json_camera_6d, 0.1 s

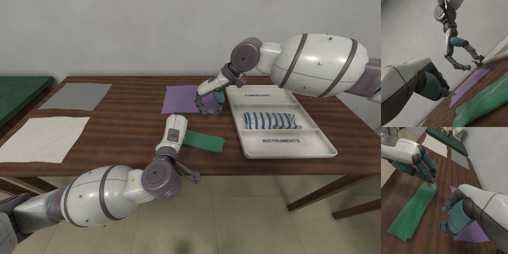R 83 -68 620, 13 69 71, -93 -17 33, 30, tips 21 33 153, 29 83 155, 6 83 154. L -53 -13 575, -11 -19 98, -20 97 17, 0, tips 20 -50 154, 29 -65 156, 7 -56 151. Base. Head 0 49. Camera 1322, 0 -66 -75
{"right": {"position": [0.083, -0.068, 0.620], "rotation": [-0.345, 0.701, -0.624, -0.930, -0.167, 0.327], "gripper": 0.030, "thumb": [0.021, 0.033, 0.153], "index": [0.029, 0.083, 0.155], "middle": [0.006, 0.083, 0.154]}, "left": {"position": [-0.053, -0.013, 0.575], "rotation": [0.974, 0.172, 0.144, -0.196, 0.966, 0.167], "gripper": 0.000, "thumb": [0.020, -0.050, 0.154], "index": [0.029, -0.065, 0.156], "middle": [0.007, -0.056, 0.151]}, "base": [0.000, 0.000, 0.000], "head": [0.003, 0.849]}

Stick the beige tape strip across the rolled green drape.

{"right": {"position": [0.077, -0.068, 0.620], "rotation": [-0.345, 0.707, -0.617, -0.926, -0.150, 0.346], "gripper": 0.030, "thumb": [0.021, 0.033, 0.153], "index": [0.029, 0.083, 0.155], "middle": [0.006, 0.084, 0.155]}, "left": {"position": [-0.050, -0.012, 0.580], "rotation": [0.978, 0.171, 0.122, -0.191, 0.967, 0.167], "gripper": 0.000, "thumb": [0.025, -0.083, 0.140], "index": [0.028, -0.040, 0.145], "middle": [0.007, -0.053, 0.149]}, "base": [0.000, 0.000, 0.000], "head": [0.004, 0.848]}
